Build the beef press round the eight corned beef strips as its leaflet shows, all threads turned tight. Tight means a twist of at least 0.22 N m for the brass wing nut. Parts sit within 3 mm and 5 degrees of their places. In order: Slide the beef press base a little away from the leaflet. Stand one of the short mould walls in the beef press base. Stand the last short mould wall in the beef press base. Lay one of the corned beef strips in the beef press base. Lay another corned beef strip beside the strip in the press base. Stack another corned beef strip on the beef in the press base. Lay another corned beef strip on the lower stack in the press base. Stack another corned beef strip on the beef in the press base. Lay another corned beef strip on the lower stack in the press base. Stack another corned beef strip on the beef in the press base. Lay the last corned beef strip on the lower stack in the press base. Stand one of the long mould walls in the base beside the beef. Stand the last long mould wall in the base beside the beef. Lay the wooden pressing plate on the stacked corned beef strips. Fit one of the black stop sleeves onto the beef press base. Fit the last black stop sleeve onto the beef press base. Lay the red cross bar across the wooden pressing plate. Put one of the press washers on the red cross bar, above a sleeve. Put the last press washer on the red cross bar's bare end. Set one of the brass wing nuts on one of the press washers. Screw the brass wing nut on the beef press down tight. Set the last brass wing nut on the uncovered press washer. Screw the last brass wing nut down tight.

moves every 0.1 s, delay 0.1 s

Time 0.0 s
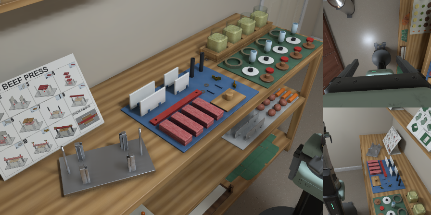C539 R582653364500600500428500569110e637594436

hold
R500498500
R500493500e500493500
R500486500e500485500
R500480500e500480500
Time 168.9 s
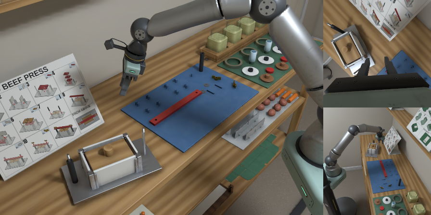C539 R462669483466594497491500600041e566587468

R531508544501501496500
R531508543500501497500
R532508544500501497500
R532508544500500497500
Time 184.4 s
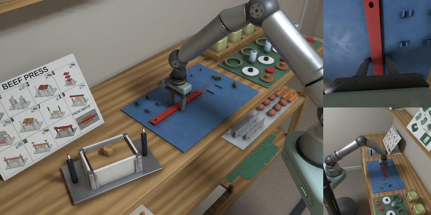C539 R510721523500600500428500569047e572603496

R500500500500500500460
R500500500500500500464
hold
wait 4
R500492500
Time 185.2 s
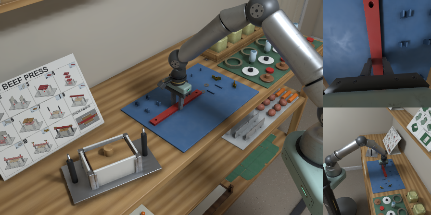C539 R510721523500600500428500569029e572603496

R500482499
R497468495500501500500
R492459489500502500500
R482462477500503500500
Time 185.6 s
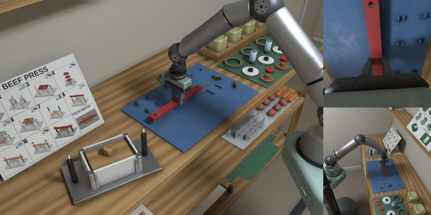C539 R509712521500600500429500570029e574599494

R474472465500504500500
R470480458500504500500
R470484457500504500500
R468485457500505500500
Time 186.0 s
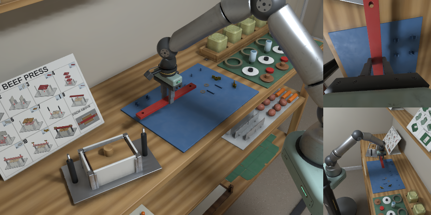C539 R498700506500600500433500574029e572593485

R468486456500505500500e483502482
R468487456500504500500e483504482
R469487457500504500500
R468486456500504500500
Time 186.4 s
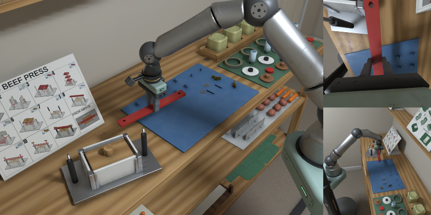C539 R484694486501600501438500579029e564593476

R468486456500505500500
R468487456500505500500
R469487456500504501500
R469487457500504501500
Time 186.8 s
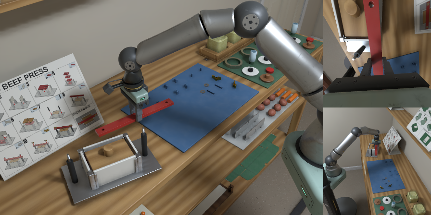C539 R470689467501600501444500583029e555597465

R468486457500504500500
R468488456499504500500
R470490457499504500500
R476497466500504500500
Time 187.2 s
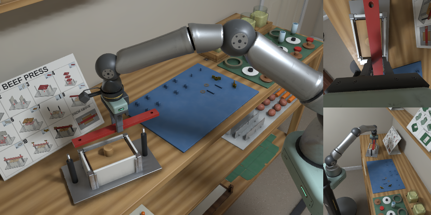C539 R457683447501600500450501587029e546605454

R483504477500503501500
R492505489
R498501497
R500499500500500500500
